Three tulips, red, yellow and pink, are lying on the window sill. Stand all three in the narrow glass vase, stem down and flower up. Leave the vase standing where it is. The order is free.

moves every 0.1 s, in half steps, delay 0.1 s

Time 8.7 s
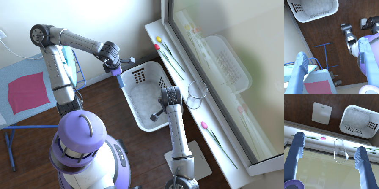C568 R515771334500600500459500591100e523728255 L454777383500600500542500409100e380729411

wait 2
L500500503498498499500
L503500505497494497500
L507500511498492496500e493502499
L508500515497488495500e488504498
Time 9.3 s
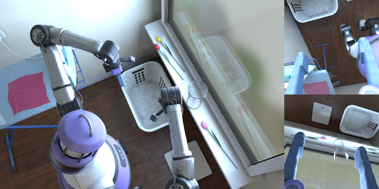C568 R515771334500600500459500591100e523728255 L455777385502600499545498411100e379730411

L510500519494486492500e484510500
L512502523492482491500e483514501
L512502529492478491500e483516501
L515504531491476489500e482520503
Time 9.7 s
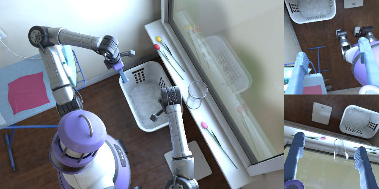C568 R515771334500600500459500591100e523728255 L458777390509599494557490418100e376733412

L516506537489474488500e479522503
L516506543488472487500e479524503
L518508547486470486500e479528503
L521512549486468486500e481532504
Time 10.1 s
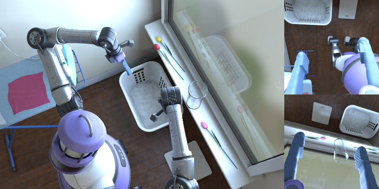C568 R515771334500600500459500591100e523728255 L461778399521597487571476434100e371739412

L520516554484466484500e479534503
L520520556484464484500e483536504
L522524558483464486500e486540507
L522528561482464487500e491542508
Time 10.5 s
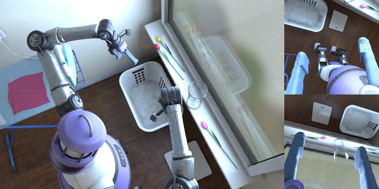C568 R515771334500600500459500591100e523728255 L466783411536592482582460458100e368747414

L524534562482464487500e494542508
L525540560482466487500e496542507
L528544557483466489500e505542510
L530550557482466490500e509542511
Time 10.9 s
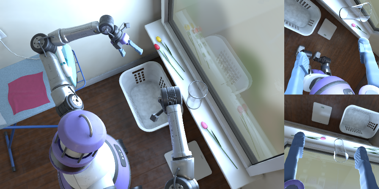C568 R515771334500600500459500591100e523728255 L471791424549585481585448488100e367757416

L533556554482468493500e514540512
L534558550484468494500e517536511
L535560545487470494500e519532511
L536562544488472495500e525532511
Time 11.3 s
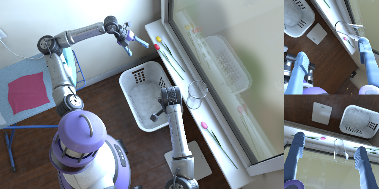C568 R515771334500600500459500591100e523729255 L479804436558580483581444515100e372766418

Re500500500 L539562541488474498500e531528513
L539562538490474499500e534524513
L547564540493474499500e540522515
L543564536496478502500e541514514
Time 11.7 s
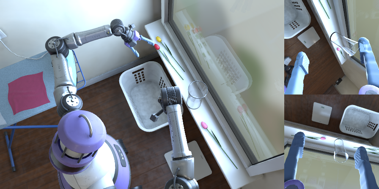C568 R515771334500600500459500591100e523728255 L486816443561578487577445532100e377770420

L537554534500480503500e538506511
L534546534503480503500e536500510
L531540534506482502500e538498508
L529534537506484502500e538492508
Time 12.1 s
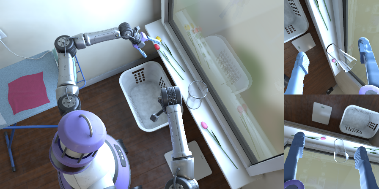C568 R515771334500600500459500591100e523728255 L496828452561579498571446544100e388772423

L525528539509484502500e536488507
L522520542512486502500e535488506
L519514542512486502500e533486504
Re499498502 L515506544514488502500e530480502
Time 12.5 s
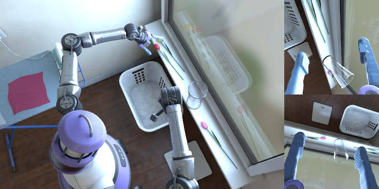C568 R515771334500600500459500591100e523728255 L501833461560579510567443548100e396769424

L511498546514488502500e527478499
L508492546514490502500e524480499
L507488545514490499500e521478500
L505486544514492499500e521478500
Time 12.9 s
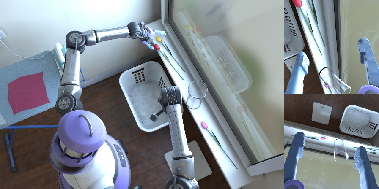C568 R515771334500600500459500591100e523728255 L503831471558578524564438547100e402764425

L502482541513492500500e517480499
L502482538513492500500e513482498
L500482534511494499500e514482499
L500482528510496501500e510484498
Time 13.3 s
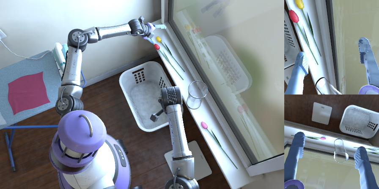C568 R515771334500600500459500591100e523728255 L503827480557575534561434544100e405760424

L499484523508496499500e507486498
L499488520506496500500
L498492514504498501500
L500494506
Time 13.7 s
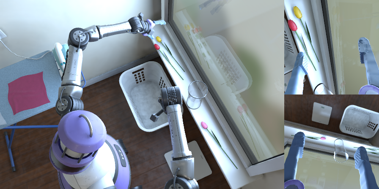C568 R515771334500600500459500591100e523728255 L503825484556573539560432542100e407758424

hold
L500500500
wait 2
R510510501504508498474 L500500500500500500474
R521520502510516498500
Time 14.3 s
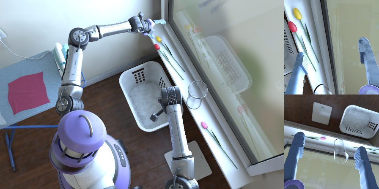C568 R516771334500600501459499591100e524728254 L503824484556573539560432542100e407758424

R533528504513522498500
R540534505517528496500
R545542506518530494500
R547544506518530494500
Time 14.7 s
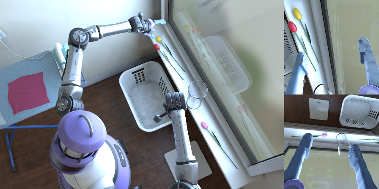C568 R522777335503600509474492596074e527731250 L503824484556573539560432542100e407758424

R550546506518530494500
R552546507519530496500
R556550505519530496500
R559552505518530494500
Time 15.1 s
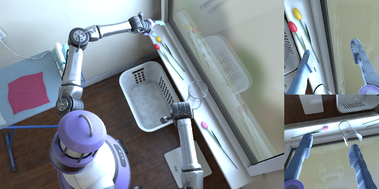C568 R533787336510597522496479598074e531736244 L503824484556573539560432542074e407758424

R559554508518530494500
R560552506518530494500e510520488
R560554506518530494500
R560554506518530494500
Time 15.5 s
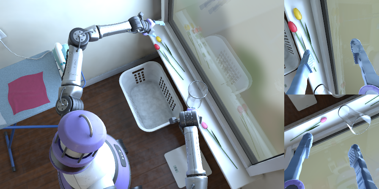C568 R546799338520593531517465592074e534741241 L503824484556573539560432542074e407758424

R560554506518530494500
R559550508518530494500
R556548508518530494500
R552546507518530494500
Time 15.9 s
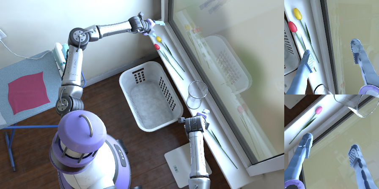C568 R561812339533587538538451579074e536749241 L503824484556573539560432542074e407758424

R547542506518530494500
R543536505518530494500
R536530504518530494500
R530524505518530494500
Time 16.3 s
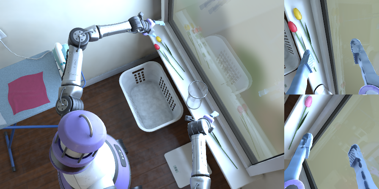C568 R570820341544581540551441563074e537754242 L503824484556573539560432542074e407758424

R521518502514526496500
R513510500511522496500
R507504501508516496500
R502502501507510498500
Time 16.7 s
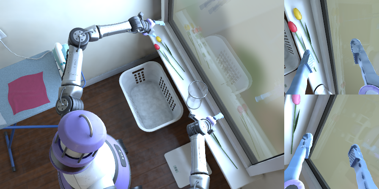C568 R575824341554575539559434545074e537758244 L503824484556573539560432542074e407758424

hold
R500500500
hold
hold
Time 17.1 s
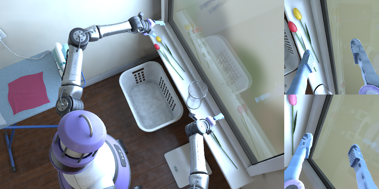C568 R575824341556573538561432541074e537759245 L503824484556573539560432542074e407758424

hold
R500506500 L500506500
R500514500e497508503 L500516500e500512500
R500526500e499520502 L500526500e500526500
R500536500e500534500 L500534500e498534499
R500544500e500542500 L500542500e500540500
